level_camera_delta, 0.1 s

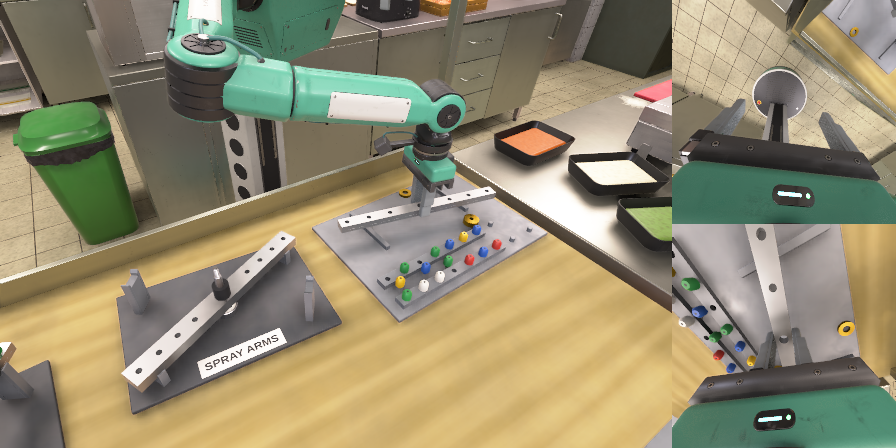R 174 488 633, 1 100 0, -33 1 94, 24. L 142 197 1021, 0 100 -1, -56 0 -83, 110. Base. Camera 549, 1 65 76, 100 -1 0

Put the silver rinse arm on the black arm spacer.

R457486473500506500476 L499500499500500500500 B500500500
